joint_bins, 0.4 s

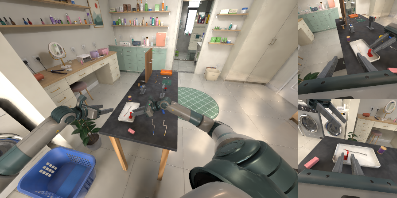R joints 20 50 -24 114 -109 48 -18, 638 -228 43, 58 64 -50, 74 -67 0, 26. L joints 58 25 -61 102 -128 53 13, 714 -62 112, 49 -68 -55, -81 -59 0, 80. Torso joints 643. Camera 129 -47 581, 67 -42 -61, -53 -85 0

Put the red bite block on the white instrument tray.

113 163 153 136 171 124 111 108 128 128 128 128 128 128 128 159 128
